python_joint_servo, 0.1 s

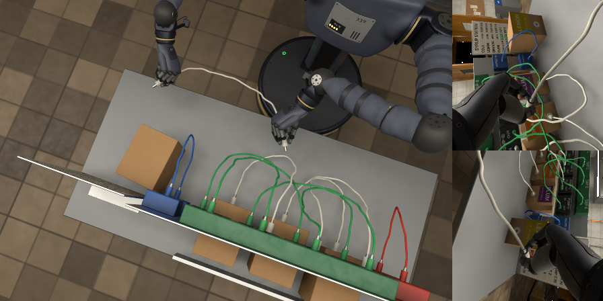R joints -42 74 38 112 93 -35 -79, 497 -456 166, 66 -29 -70, 39 92 -1, 4, tips 15 33 124, 16 59 125, 7 45 63, -10 42 56, -22 42 51. L joints 111 14 -114 124 40 -78 54, 490 2 215, 58 42 -70, -57 82 1, 4, tips 16 -33 124, 16 -59 125, 7 -45 63, -10 -43 56, -22 -41 51. Torso joints 608. Base. Camera 758 -31 1345, -13 -10 -99, -49 87 -2
right.servo_j([-0.730, 1.299, 0.657, 1.956, 1.626, -0.617, -1.381])
right.gripper.move(0.004)
right.move_thumb(0.015, 0.033, 0.124)
right.move_index(0.016, 0.059, 0.125)
right.move_middle(0.007, 0.045, 0.063)
right.move_ring(-0.010, 0.042, 0.056)
right.move_little(-0.022, 0.042, 0.051)
left.servo_j([1.942, 0.243, -1.987, 2.172, 0.706, -1.361, 0.935])
left.gripper.move(0.004)
left.move_thumb(0.016, -0.033, 0.124)
left.move_index(0.016, -0.059, 0.125)
left.move_middle(0.007, -0.045, 0.063)
left.move_ring(-0.010, -0.043, 0.056)
left.move_little(-0.022, -0.041, 0.051)
torso.move(0.608)
base.move(0.000, 0.000, 0.000)

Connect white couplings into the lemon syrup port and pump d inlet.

right.servo_j([-0.646, 1.357, 0.526, 1.899, 1.885, -0.627, -1.675])
right.gripper.move(0.000)
right.move_thumb(0.018, 0.059, 0.113)
right.move_index(0.021, 0.033, 0.113)
right.move_middle(0.007, 0.044, 0.063)
right.move_ring(-0.011, 0.042, 0.056)
right.move_little(-0.022, 0.042, 0.050)
left.servo_j([1.987, 0.321, -1.954, 2.147, 0.729, -1.181, 0.775])
left.gripper.move(0.000)
left.move_thumb(0.020, -0.061, 0.113)
left.move_index(0.021, -0.033, 0.112)
left.move_ring(-0.010, -0.043, 0.055)
left.move_little(-0.021, -0.041, 0.051)
